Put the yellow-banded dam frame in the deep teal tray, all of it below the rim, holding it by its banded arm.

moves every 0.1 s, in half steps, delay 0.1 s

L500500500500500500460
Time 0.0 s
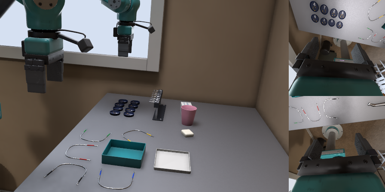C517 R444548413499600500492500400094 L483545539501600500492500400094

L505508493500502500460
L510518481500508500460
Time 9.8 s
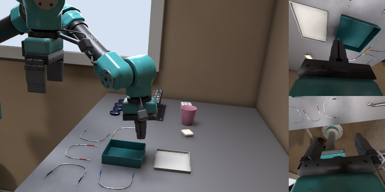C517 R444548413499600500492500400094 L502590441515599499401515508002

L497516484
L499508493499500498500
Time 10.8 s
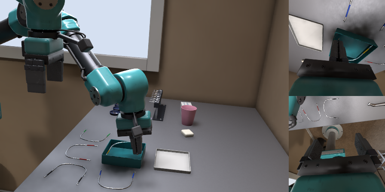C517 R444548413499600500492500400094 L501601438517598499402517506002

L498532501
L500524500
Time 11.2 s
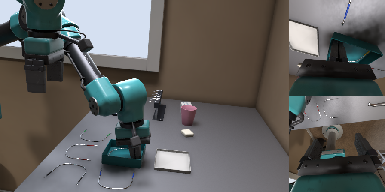C517 R444548413499600500492500400094 L501606438517598499402517506002

hold
hold
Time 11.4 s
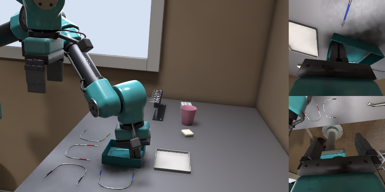C517 R444548413499600500492500400094 L501607438517598499402517506002

hold
L500500500502500499510
L500500500502500499506
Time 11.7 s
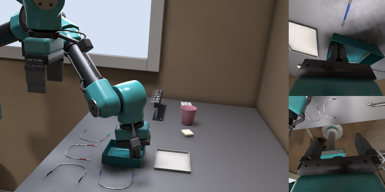C517 R444548413499600500492500400094 L501607438518598499402518506005

hold
hold
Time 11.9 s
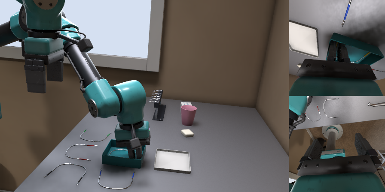C517 R444548413499600500492500400094 L501607438518598499402518506006

L500494500
L497484500
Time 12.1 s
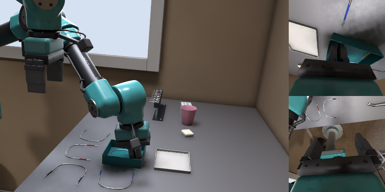C517 R444548413499600500492500400094 L501606438518598500402518506006

L494468500
L490450501
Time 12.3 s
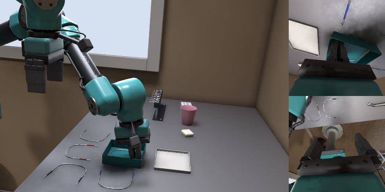C517 R444548413499600500492500400094 L500602438518598500402518506006

L488432502
L487418500
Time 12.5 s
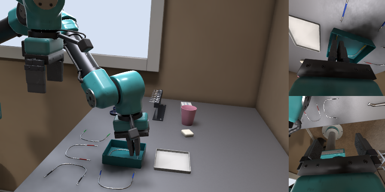C517 R444548413499600500492500400094 L499596438518598499402518506006

L486414499500500500540
L486416499498500501540
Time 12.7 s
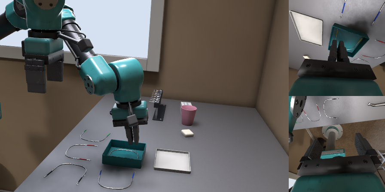C517 R444548413499600500492500400094 L497584438518598499402518506010

L488434502500500503540
L492450499501500502540
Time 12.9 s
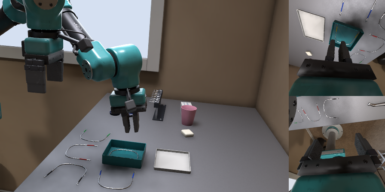C517 R444548413499600500492500400094 L496578438517598499402518506023

L494472500500500500536
hold
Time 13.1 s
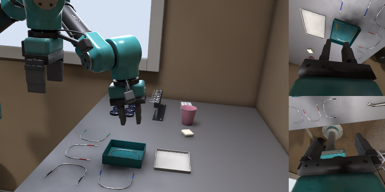C517 R444548413499600500492500400094 L495575438517598499402518506041

hold
hold
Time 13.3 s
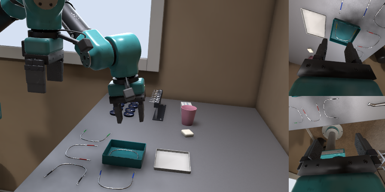C517 R444548413499600500492500400094 L495575438517598499402518506059

hold
hold
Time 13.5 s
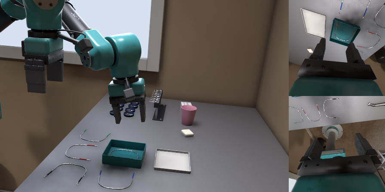C517 R444548413499600500492500400094 L495575438517598499402518506059

hold
hold
